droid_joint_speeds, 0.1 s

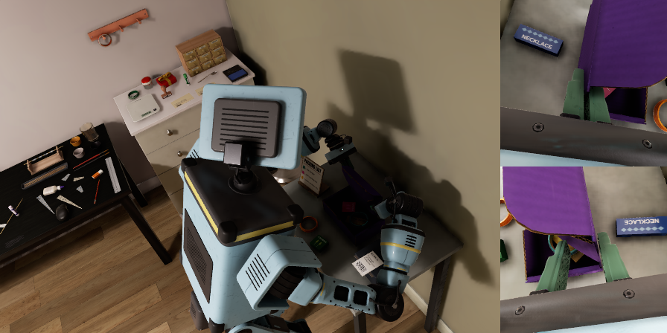R joints 64 24 -36 95 -103 84 -45, 516 -58 153, 2 70 -72, 100 0 2, 33. L joints 60 22 -23 92 76 -94 127, 529 115 158, 1 -71 -71, -100 0 -1, 3. Torso joints 448. Base. Camera -86 -811 1392, 17 70 -70, 87 -44 -22

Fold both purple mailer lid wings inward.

[0.06, -0.08, -0.05, -0.10, -0.03, -0.02, -0.01, 0.78, 0.00, 0.00, 0.00, 0.00, 0.00, 0.00, 0.00, 1.00, 0.000, 0.000, 0.000, 0.00]
